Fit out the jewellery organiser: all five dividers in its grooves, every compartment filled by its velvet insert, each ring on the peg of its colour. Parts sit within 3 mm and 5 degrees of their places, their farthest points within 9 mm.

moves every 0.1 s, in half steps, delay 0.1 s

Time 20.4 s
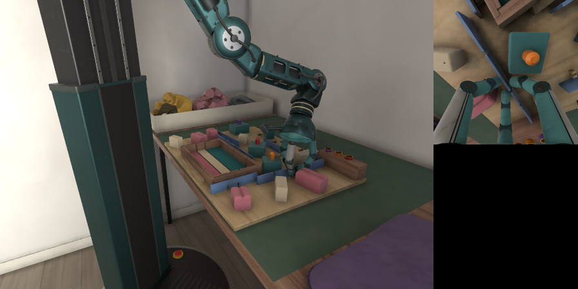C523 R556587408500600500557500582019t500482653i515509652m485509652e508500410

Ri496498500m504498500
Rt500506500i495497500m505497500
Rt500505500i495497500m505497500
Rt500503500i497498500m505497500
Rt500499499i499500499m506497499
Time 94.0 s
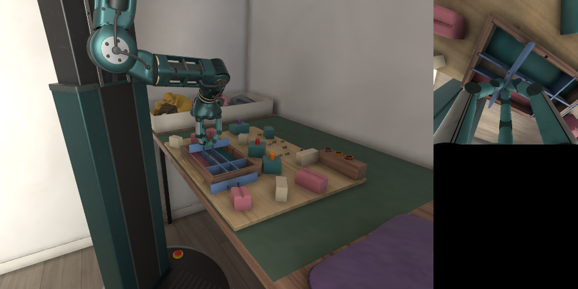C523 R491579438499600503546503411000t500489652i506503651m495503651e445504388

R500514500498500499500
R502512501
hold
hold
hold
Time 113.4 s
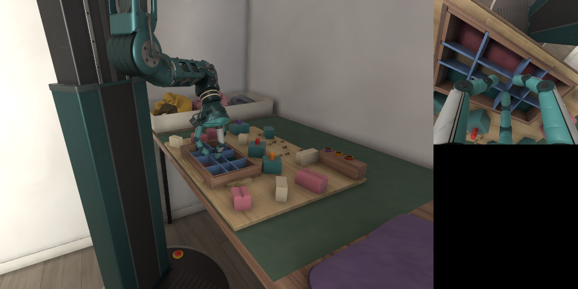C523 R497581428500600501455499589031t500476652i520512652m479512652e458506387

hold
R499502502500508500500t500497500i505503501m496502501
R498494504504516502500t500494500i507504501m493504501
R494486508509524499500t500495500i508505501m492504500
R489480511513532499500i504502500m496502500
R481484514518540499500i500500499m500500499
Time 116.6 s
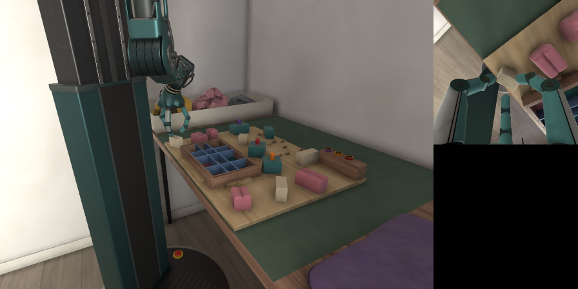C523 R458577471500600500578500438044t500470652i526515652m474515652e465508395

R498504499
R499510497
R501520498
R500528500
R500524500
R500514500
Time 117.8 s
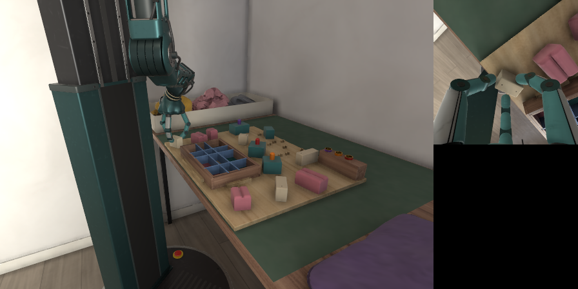C523 R458583470500600500578500438042t500472652i525515652m475515652e465508396

Rt500505500i496498500m504498500
Rt500503500i499500500m501500500
Rt500504498i495497497m505497497
Rt500508496i489494495m511494495
Rt500510495i485492493m514492493
R500498500
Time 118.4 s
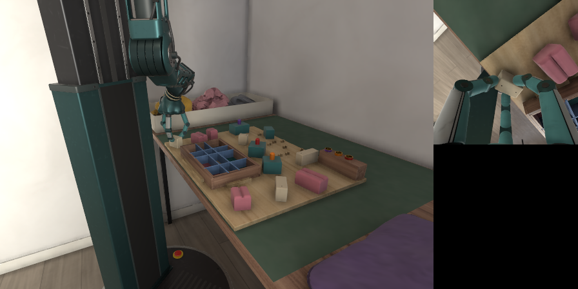C523 R458583470500600500578500438030t500477652i521512652m480512652e465508396

R504488495
R513476486500502500500i487493494
R527456466500508500500
R543444444500512500500
R557456426500514500500
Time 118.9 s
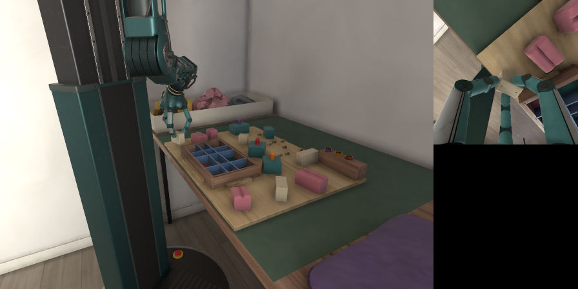C523 R462576466499600500576501435030t500477651i520512652m480511651e464507392

R565478417498516499500
R569492414498518499500
R569498414498518499500
R569502414496516500500
R569504414491516501500
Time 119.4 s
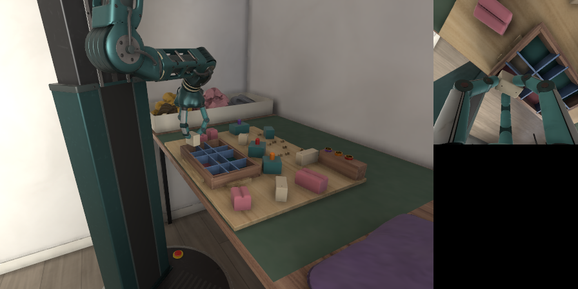C523 R479572443499600500565501424030t500477651i520512652m480511651e450504381

R571502415491518505500
R571502413493518506500
R571502413497518501500
R568502411502516496500
R562502420505514489500
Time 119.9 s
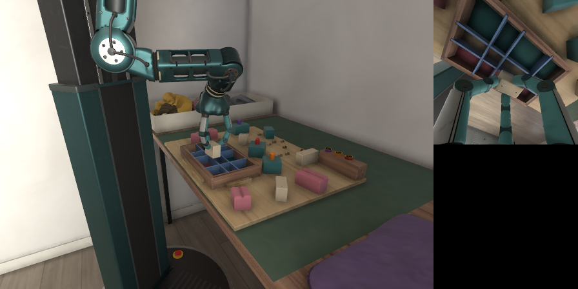C523 R498572421496600498552501415030t500477651i520512652m480511651e444505396

R550504432504512486500
R534506456500508494500
R520508478497504501500
R510504491497502503500
Rt500508497i486493494m513494494
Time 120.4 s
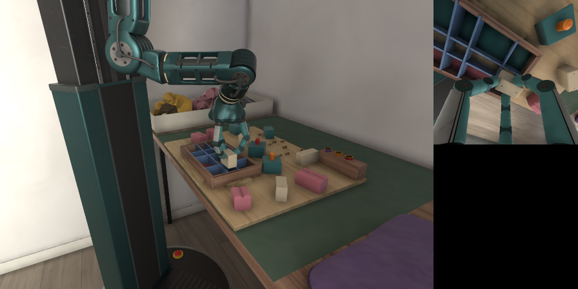C523 R507573408501600501545500411030t500477651i520512652m480511651e450506402

Ri486494494m513494494
R500500500i486494494m513494494
Ri486494494m513494494
Ri486494494m513494494
Ri486494494m513494495
Ri486494494m513494495
Ri486494494m513494494
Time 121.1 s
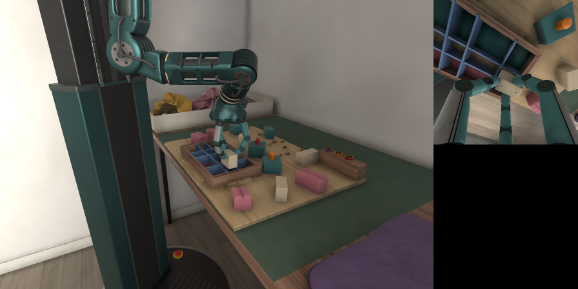C523 R508573408500600500545500411030t500477652i520512652m480511652e451506402

R500504500i486494494m513494494
R500510500i486494494m513494494
R500518500i486494494m513494494
R500524500i486494494m513494494
R500528500i486494494m513494494
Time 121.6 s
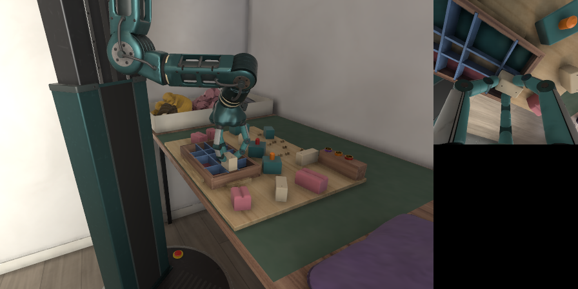C523 R507576408500600500545500411030t500477652i520512652m480511652e451506402

R500528500i486494494m513494494
R500520500i486494494m513494494
R498512499i486494494m513494494
Ri486494494m513495494
Ri486494494m513495494
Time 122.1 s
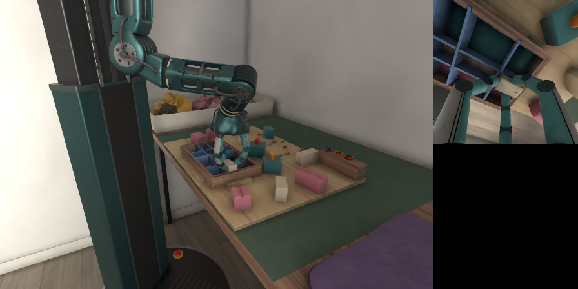C523 R507581408500600500545500411030t500477652i520512652m480511652e452507402

Ri486494494m513495494
Ri486494494m513495494
R500502500t500506498i489496496m510496496
Rt500502499i496498499m504499499
Rt500499500i501500500m499500500
R500504500t500499500i501501500m499501500
Rt500498500i502501500m498501500
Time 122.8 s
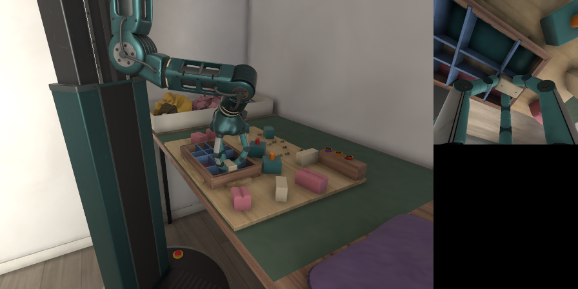C523 R507581408500600500545500411032t500476652i521512652m479512652e452507402

Rt500498500i502501500m498501500
Rt500497500i503502501m497502501
R500502500i504502501
Rm496502501
Ri504502501
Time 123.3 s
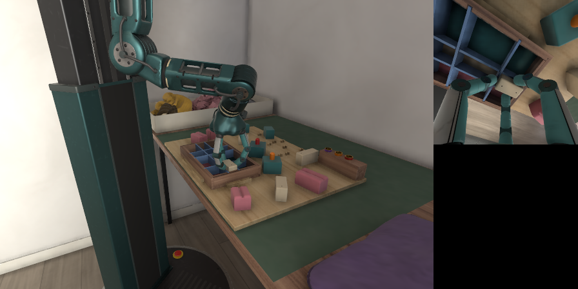C523 R507581408500600500545500411036t500472652i522513651m478513651e452507402

Ri504502501m496502501
R500504500
R500502500i504502501m500500499
R500492500i505503502m501499500
R504478502500502500500
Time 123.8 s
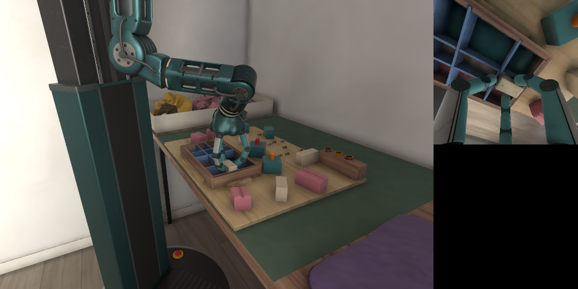C523 R507581408500600500545500411040t500472652i524514651m475514652e452507402

R516460504500510500500i501501501
R531450509500520500500t500499500i499499500m499500500
R565462521500540500500m499501500
R595482531500560500500
R618496539502574501500t500499501
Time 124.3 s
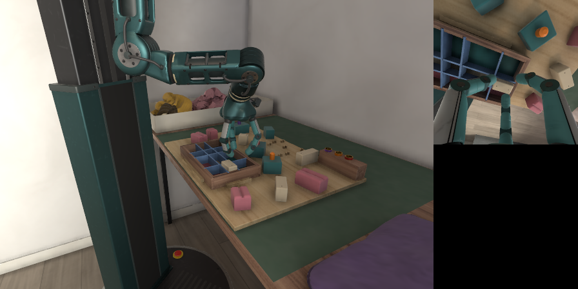C523 R517572411500600499524499403042t500471652i526515653m475514652e455507401

R629500544502580501500
R635500546500584500500
R633500545501584498500
R633500545499584497500
R631502544499584497500
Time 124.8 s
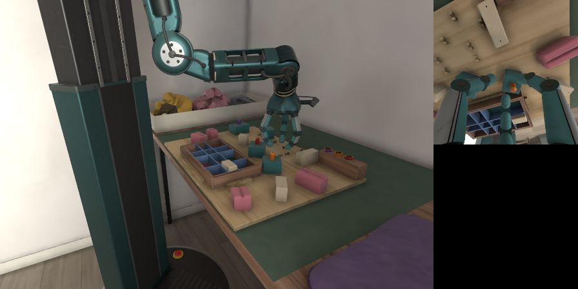C523 R548572422498600500459499409043t500470653i526515653m475515652e476507401

R619512542500576496500
R599526533500562496500
R565528521499540497500
R535524510501522498500
R513514501
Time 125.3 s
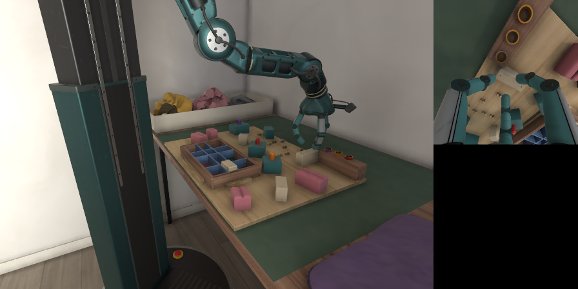C523 R577576432499600500413499450043t500470653i526515653m475515652e499500408

R503504499499502497500
hold
R498502499
hold
hold
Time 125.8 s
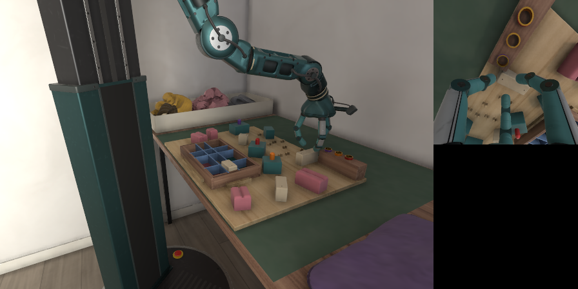C523 R577578432500600500412500452043t500470653i526515653m475515652e501499409

hold
R500504500
R500510500
R500520500
R500526500
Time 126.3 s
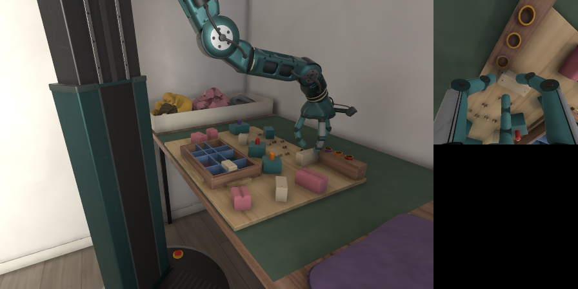C523 R577579432500600500412500452043t500470653i526515653m475515652e501499409

R500522500
R500514500
hold
hold
hold
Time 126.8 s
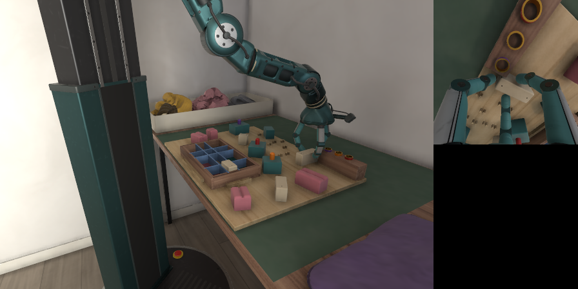C523 R577583432500600500412500452043t500470653i526515653m475515652e504498409

Rt500506500i495497500m503498501
hold
Rt500506500m504498501
Rt500505500i495497500m505497500
Rt500503499i497498499m504498499
Rt500507497i492495496m508495496
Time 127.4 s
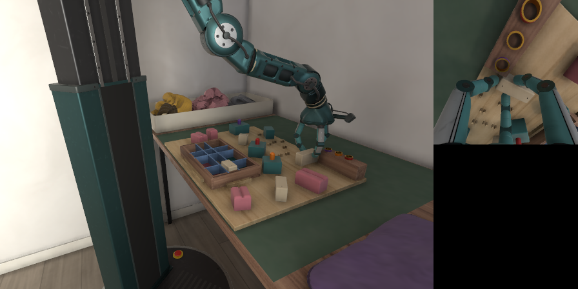C523 R577583432500600500412500452032t500477653i521512653m478513653e503498409

Rt500510495i487493493m513493493
Rt500510495
R500494500t500510496i487493494m513493494
R500484500
R500462500
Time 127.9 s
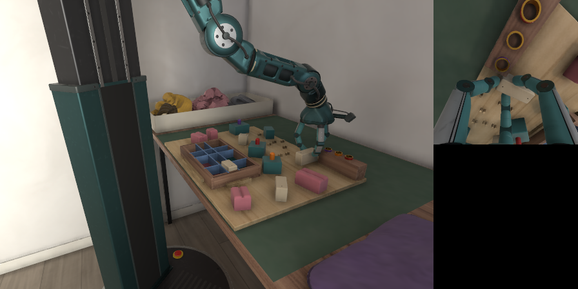C523 R577583432500600500412500452028t500479652i520511652m480512652e503498409

R500432500
R490422498500494500500
R471434497500484500500
R439460496499466502500
R401482493499446502500
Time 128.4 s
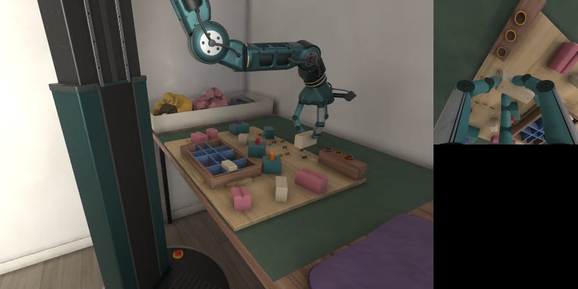C523 R573567431501600500417500445028t500479652i520511652m480512652e495502407

R374496490499430502500
R361500489502422501500
R357500490502420501500
R357502490501418503500
R359502490499418502500
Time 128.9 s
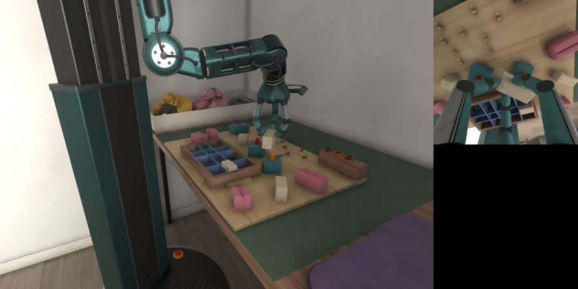C523 R542565429501600500461500408028t500479652i520511652m480512652e470508401

R357502490499418502500
R363508490501422503500
R378518492501432503500
R407524493501448503500
R443526496499468502500
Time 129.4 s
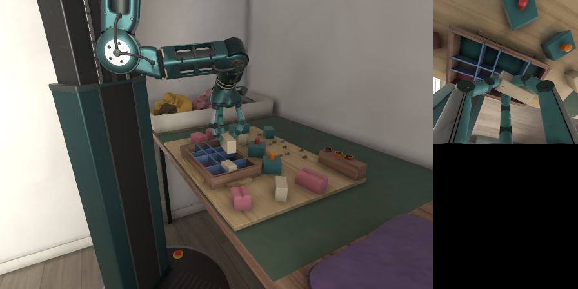C523 R503568426501600500535500406028t500479652i520511652m480512652e447506396

R477520499499486502500
R494510500
hold
hold
hold
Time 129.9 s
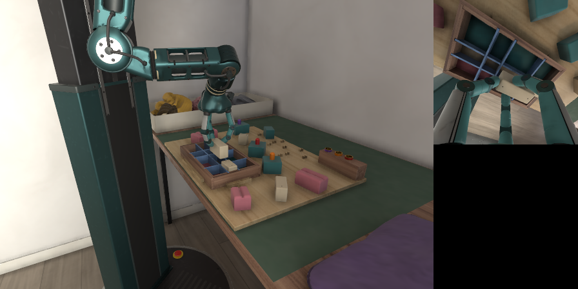C523 R499571426500600500545500410028t500479652i520511652m480512652e443504395

hold
hold
R501502503
R500504504
R498504504
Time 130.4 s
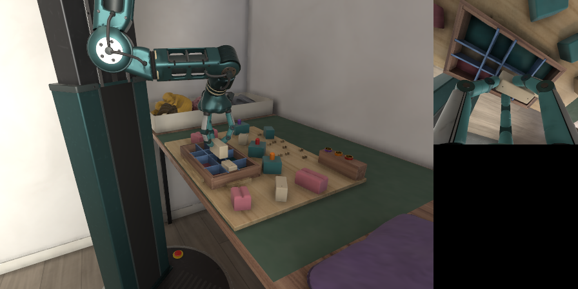C523 R499571426500600500544500410028t500479652i520511652m480512652e443505395

R499504502
R500506500
R500514500
R500522500
R500526500
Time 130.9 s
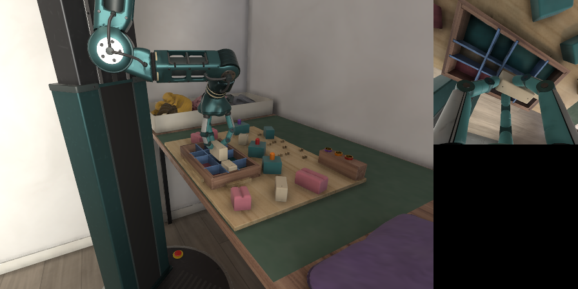C523 R498574427500600500544500410028t500479652i520511652m480512652e443505394

R500526500
R500524500
R500524500
R500518500
R500510500
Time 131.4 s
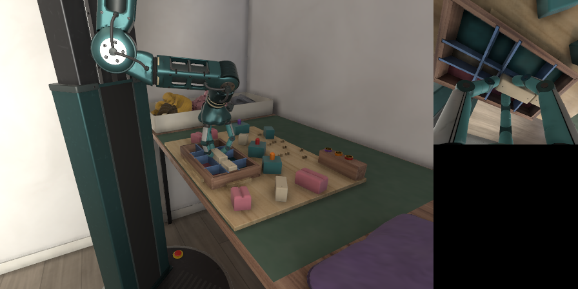C523 R498580427500600500544500410028t500479652i520511652m480512652e445505395

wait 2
R500502500t500507497i490495496m510495496
R500504500t500502499i496498499m503498499
Rt500499500i501500500m499500500
Rt500499500i501501500m499501500
R500496500t500498500i502501500m498501500
R500482500500498500500t500498500i502501500m498501500
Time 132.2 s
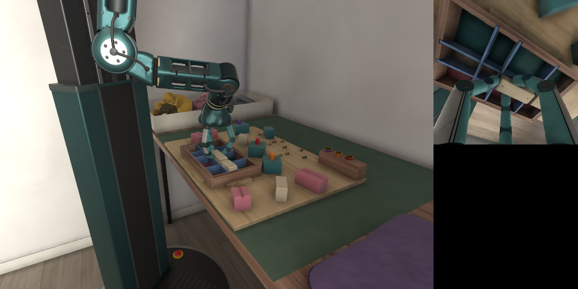C523 R498581427500600500544500410032t500477652i521512652m478512652e445505395

R507466509500494500500t500494500i504502500m496502500
R516458524500488500500i504502500m496502500
R530470552500474500500m498501500
R545488578500462500500t500498500
R558498598501454503500
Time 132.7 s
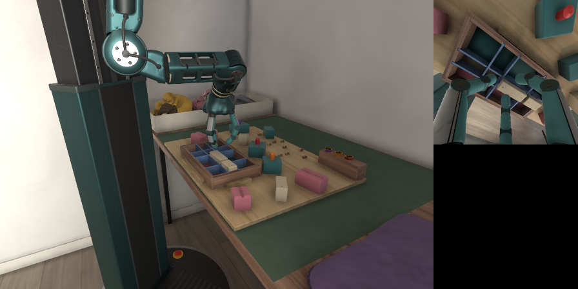C523 R503574434501600500557499418042t500471652i525515652m474515652e450506394

R565500608501450503500
R567500613502446501500
R565502610500448500500
R555512595500454500500
R544522577502464501500
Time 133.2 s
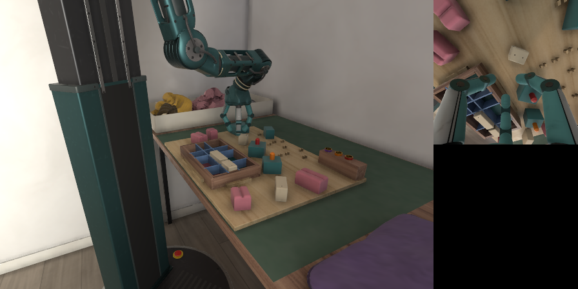C523 R520574463500600499588500452043t500470652i526515652m475515652e481505412

R527520548502476501500
R514510523502488501500
R504502506
hold
hold
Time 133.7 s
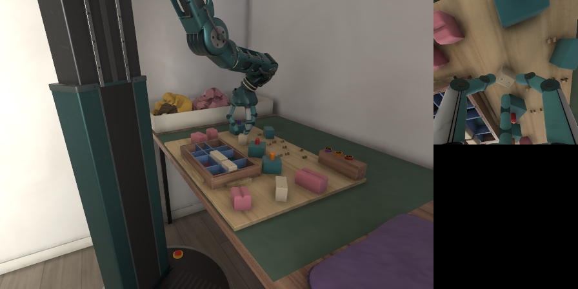C523 R525577472499600500594501466043t500470652i526515652m475515652e495498426

R498502499500500500500
R500502500
hold
hold
hold
R500504500
